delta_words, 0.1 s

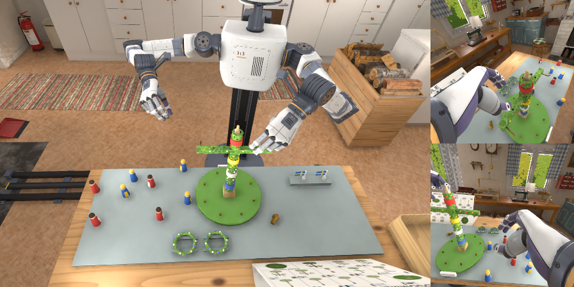R -152 577 692, 54 74 -40, -19 -35 -92, 36, tips 15 21 125, 23 72 126, 6 73 126, -10 40 66, -21 39 60. L 152 535 517, -42 90 14, 48 9 87, 42, tips 15 -18 125, 24 -75 125, 6 -75 125, -10 -41 62, -22 -39 56. Base. Camera 891, 3 72 69, 100 -4 0

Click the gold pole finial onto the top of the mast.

R right 0 close 1t500500500i500500500m501500500r500500499l500500500 L right 29 down 23 near 19 tipnear 9 cw 17 tipright 5 close 1t500499500i500501500m500500500r500500502l500499501 B500500500
